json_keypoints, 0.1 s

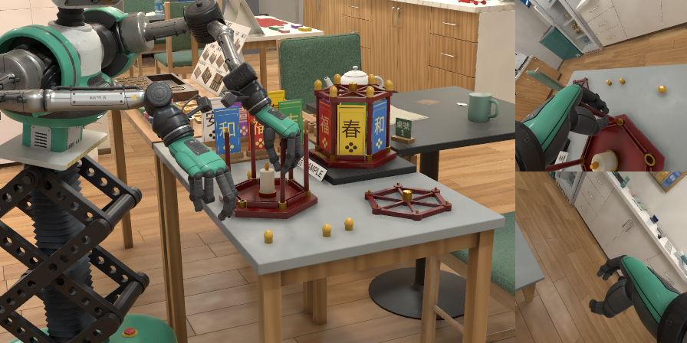R 512 -461 914, 1 -1 -100, 87 -50 2, 50, tips 15 14 124, 24 79 125, 6 80 125, -10 40 66, -22 39 59. L 590 -112 883, 0 1 -100, -97 24 0, 3, tips 15 -38 124, 24 -56 125, 7 -56 125, -10 -43 55, -22 -42 51. Base. Camera 830 -1666 1398, -18 93 -32, 98 18 -3
{"right": {"points": [510.6, -459.9, 1033.8, 481.7, -443.9, 913.2, 542.8, -478.7, 914.5], "thumb": [14.8, 14.2, 124.0], "index": [23.8, 79.3, 125.2], "middle": [5.8, 79.6, 125.3], "ring": [-9.9, 40.4, 65.8], "little": [-21.6, 38.8, 59.5]}, "left": {"points": [590.5, -113.4, 1003.1, 579.1, -109.6, 883.2, 601.8, -115.2, 883.1], "thumb": [15.3, -37.6, 124.1], "index": [24.3, -55.7, 125.3], "middle": [6.8, -56.4, 125.2], "ring": [-10.0, -43.4, 55.5], "little": [-22.0, -42.2, 50.8]}, "base": [0.0, 0.0, 0.000]}

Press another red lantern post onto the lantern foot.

{"right": {"points": [510.4, -460.1, 1033.8, 481.3, -444.0, 913.2, 542.9, -479.1, 914.5], "thumb": [14.9, 13.2, 123.9], "index": [23.7, 79.0, 125.0], "middle": [5.7, 80.4, 125.1], "ring": [-9.9, 40.3, 65.7], "little": [-21.3, 38.7, 59.5]}, "left": {"points": [590.3, -113.8, 1002.4, 580.3, -109.5, 882.5, 599.8, -114.3, 882.4], "thumb": [16.8, -46.5, 121.2], "index": [23.1, -51.2, 123.9], "middle": [6.5, -52.2, 123.3], "ring": [-10.1, -43.7, 55.3], "little": [-21.6, -42.1, 50.8]}, "base": [-0.1, 0.0, 0.000]}
